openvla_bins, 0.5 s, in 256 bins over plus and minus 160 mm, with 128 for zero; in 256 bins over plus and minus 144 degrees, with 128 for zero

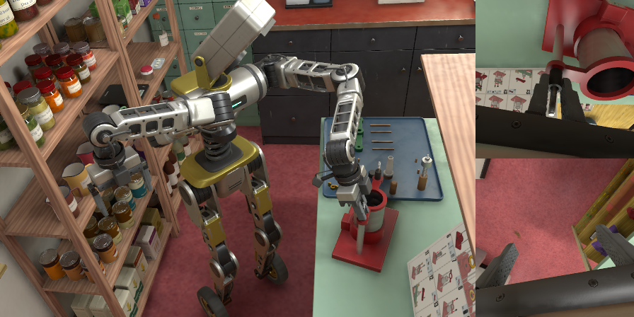R -268 95 1100, 11 75 65, 79 -46 40, 110. L 338 146 1234, 41 77 48, 44 -63 64, 17. Base. Camera 2031, -11 -75 -65

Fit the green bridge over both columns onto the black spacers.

128 128 128 128 128 128 255 127 122 123 128 128 128 74 128 128 128
